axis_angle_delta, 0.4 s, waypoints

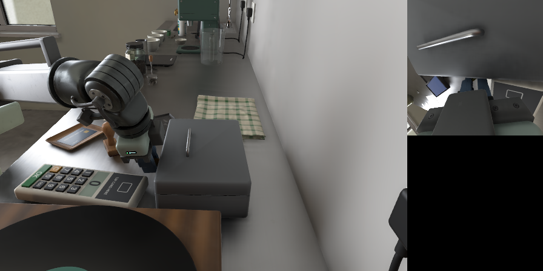R 848 -51 35, -4 41 -91, 31 -86 -40, 15. Camera 1125 -487 380, -30 82 -48, 94 35 1

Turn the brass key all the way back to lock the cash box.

position: 0.0 0.1 0.0; rotation: -0.93 -0.36 -0.03 15.2; gripper: 0.0
